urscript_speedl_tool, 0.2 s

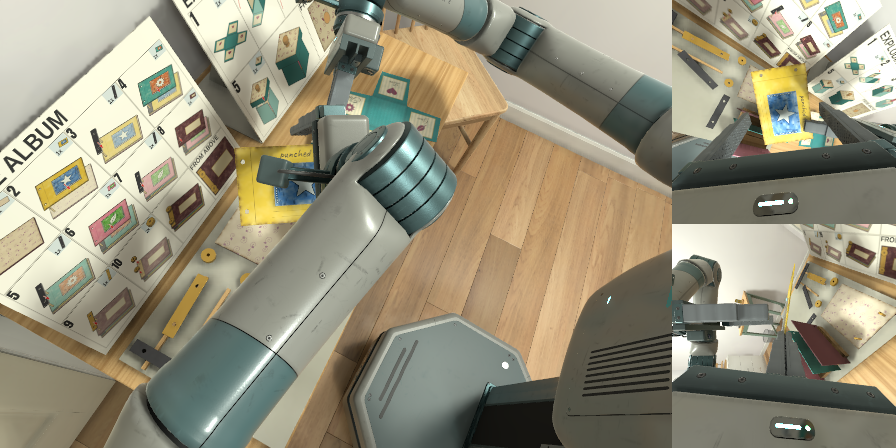R 52 509 359, -19 47 -86, -7 87 49, 1. L 23 497 290, -24 85 47, -12 -50 86, 128. Base. Camera 732, 12 90 42, 99 -13 0

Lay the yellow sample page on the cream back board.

speedl(in_tool([0.000, 0.000, 0.000, 0.00, 0.00, 0.00]), a=5) # right
rq_move(255) # right
speedl(in_tool([0.005, -0.003, 0.062, 0.00, 0.00, 0.00]), a=5) # left
rq_move(0) # left
set_base([0.000, 0.000, 0.00])
